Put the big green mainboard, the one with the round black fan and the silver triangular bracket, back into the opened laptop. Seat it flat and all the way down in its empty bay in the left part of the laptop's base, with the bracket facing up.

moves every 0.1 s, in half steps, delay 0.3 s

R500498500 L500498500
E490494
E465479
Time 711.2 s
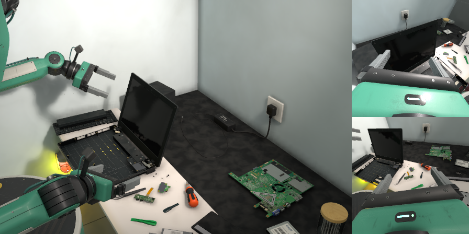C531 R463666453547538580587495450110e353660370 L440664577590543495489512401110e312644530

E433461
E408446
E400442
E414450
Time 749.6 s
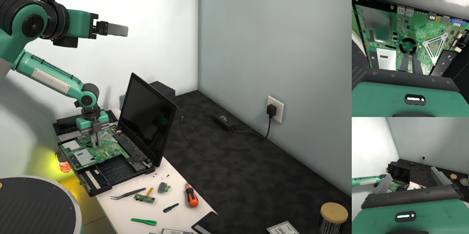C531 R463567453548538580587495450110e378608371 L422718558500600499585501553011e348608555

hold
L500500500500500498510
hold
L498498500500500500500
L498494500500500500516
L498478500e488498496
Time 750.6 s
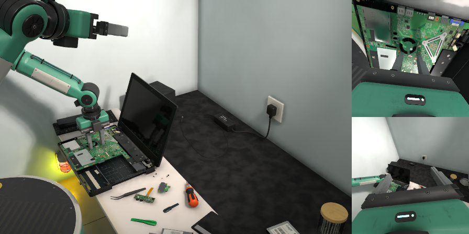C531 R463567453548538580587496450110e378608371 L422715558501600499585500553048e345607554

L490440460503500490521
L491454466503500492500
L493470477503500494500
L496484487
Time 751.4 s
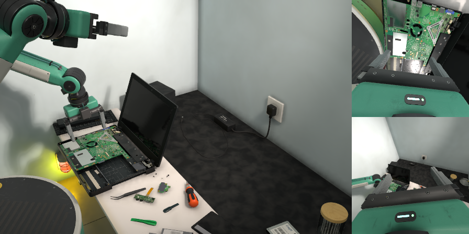C531 R463567453548537580587496450110e378608371 L419696547510599503584490553110e331602550

hold
hold
hold
hold
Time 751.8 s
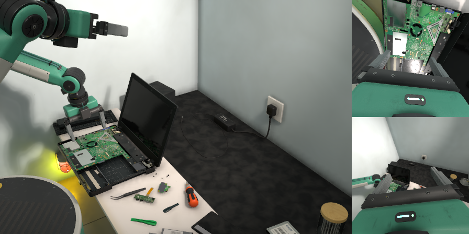C531 R463567453548537580587496450110e378608371 L419696547510599503584490553110e331602550

hold
hold
hold
hold
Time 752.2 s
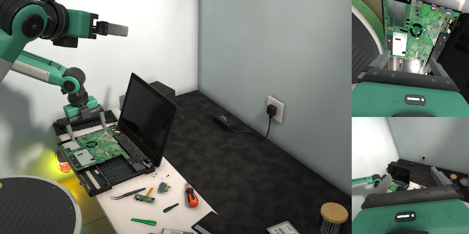C531 R463567453548537580587495450110e378608371 L419697547510599503584490553110e331602550

done
